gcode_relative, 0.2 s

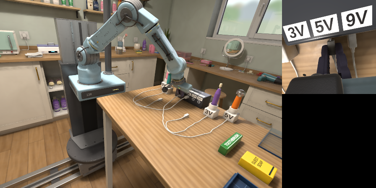R 522 388 45, 0 42 -91, 100 0 0, 11. Base. Camera 969 -250 366, -72 55 -42, 58 81 8

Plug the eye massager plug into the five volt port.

G91 G1 X0.3 Y8.2 Z-0.2 A0.0 B0.0 C0.0 S0.0
